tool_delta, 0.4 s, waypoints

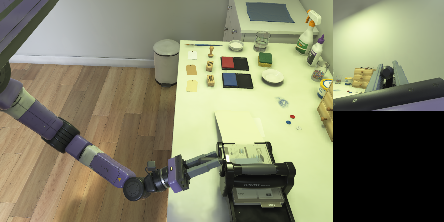R 136 674 463, 90 -42 13, 1 -28 -96, 25. Camera 863, -1 71 70, 100 1 0

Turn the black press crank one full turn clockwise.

R476539488464501571475
